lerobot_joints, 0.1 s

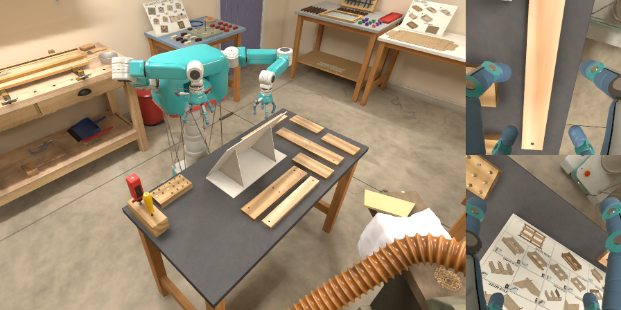R joints 122 62 -96 100 -57 86 147, 440 -199 303, 0 0 -100, 0 100 0, 126, tips 0 -73 123, 72 0 123, 0 72 123, -72 0 123. L joints 74 69 -65 122 -88 89 -52, 393 257 128, 0 1 -100, -50 -87 0, 87, tips 0 53 124, 48 0 124, 0 -48 124, -48 0 124. Torso joints 384. Base. Camera 1437 -757 1033, -61 46 -65, 60 80 1
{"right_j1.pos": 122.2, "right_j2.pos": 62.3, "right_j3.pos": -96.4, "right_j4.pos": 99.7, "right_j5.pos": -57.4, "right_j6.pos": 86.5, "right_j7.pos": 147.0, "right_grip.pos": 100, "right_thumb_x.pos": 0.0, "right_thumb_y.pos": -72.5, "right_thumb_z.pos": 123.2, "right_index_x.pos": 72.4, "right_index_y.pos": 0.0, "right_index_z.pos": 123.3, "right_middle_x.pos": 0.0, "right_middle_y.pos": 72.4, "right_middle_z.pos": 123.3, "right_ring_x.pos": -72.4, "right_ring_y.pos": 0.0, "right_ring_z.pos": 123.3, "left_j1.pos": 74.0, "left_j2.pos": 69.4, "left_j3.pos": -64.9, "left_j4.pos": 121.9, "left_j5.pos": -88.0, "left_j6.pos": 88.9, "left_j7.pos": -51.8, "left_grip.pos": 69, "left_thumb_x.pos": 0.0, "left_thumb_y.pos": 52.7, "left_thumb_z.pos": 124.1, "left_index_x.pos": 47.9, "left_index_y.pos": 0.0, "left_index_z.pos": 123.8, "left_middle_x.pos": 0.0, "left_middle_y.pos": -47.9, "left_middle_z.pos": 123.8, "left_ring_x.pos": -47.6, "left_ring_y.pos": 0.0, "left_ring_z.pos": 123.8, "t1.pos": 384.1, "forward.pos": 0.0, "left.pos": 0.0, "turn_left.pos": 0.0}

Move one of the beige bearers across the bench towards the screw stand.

{"right_j1.pos": 122.2, "right_j2.pos": 62.3, "right_j3.pos": -96.4, "right_j4.pos": 99.7, "right_j5.pos": -57.4, "right_j6.pos": 86.5, "right_j7.pos": 147.0, "right_grip.pos": 100, "right_thumb_x.pos": 0.0, "right_thumb_y.pos": -72.5, "right_thumb_z.pos": 123.2, "right_index_x.pos": 72.3, "right_index_y.pos": 0.0, "right_index_z.pos": 123.3, "right_middle_x.pos": 0.0, "right_middle_y.pos": 72.3, "right_middle_z.pos": 123.3, "right_ring_x.pos": -72.3, "right_ring_y.pos": 0.0, "right_ring_z.pos": 123.3, "left_j1.pos": 71.0, "left_j2.pos": 71.0, "left_j3.pos": -65.9, "left_j4.pos": 121.9, "left_j5.pos": -90.9, "left_j6.pos": 86.8, "left_j7.pos": -59.6, "left_grip.pos": 68, "left_thumb_x.pos": 0.0, "left_thumb_y.pos": 50.7, "left_thumb_z.pos": 124.1, "left_index_x.pos": 45.9, "left_index_y.pos": 0.0, "left_index_z.pos": 123.8, "left_middle_x.pos": 0.0, "left_middle_y.pos": -45.9, "left_middle_z.pos": 123.8, "left_ring_x.pos": -45.6, "left_ring_y.pos": 0.0, "left_ring_z.pos": 123.8, "t1.pos": 384.1, "forward.pos": 0.2, "left.pos": 0.0, "turn_left.pos": 0.0}
